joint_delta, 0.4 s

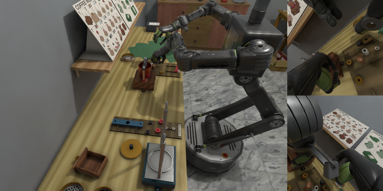R joints 98 75 -107 122 36 -24 56, 513 -221 221, 44 24 -87, 77 40 50, 31, tips 15 24 124, 23 70 125, 6 70 125, -10 40 66, -21 39 60. L joints 77 -6 -88 78 37 -96 88, 505 -103 106, 2 11 -99, -99 -15 -3, 3, tips 18 -34 106, 19 -58 108, 6 -44 64, -10 -41 57, -22 -41 52. Torso joints 357. Base. Camera 448 977 760, 11 -74 -66, -99 -14 0

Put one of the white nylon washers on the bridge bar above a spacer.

R503501499500503500498501t500499500i500500500m500501500r500500500l500500500 L591618522662601443511497t500498499i501504498m500500500r500500500l501500500 T499 B500500500
